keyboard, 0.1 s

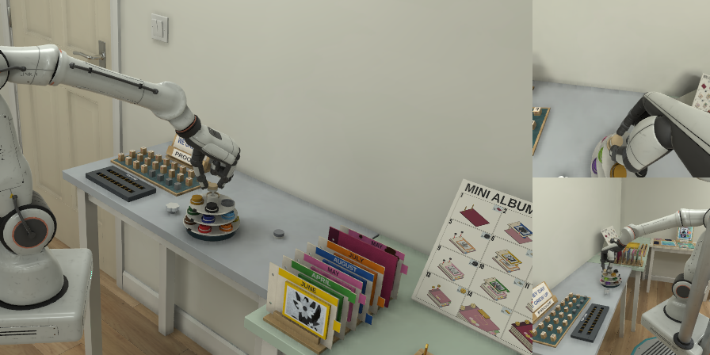R -86 674 1469, -5 98 19, 97 0 26, 11, tips 21 42 177, 22 87 178, 9 63 89, -14 60 80, -31 59 72. Base. Camera 1595, 3 40 91, 100 -8 0

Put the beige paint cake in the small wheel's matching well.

> f3 x11
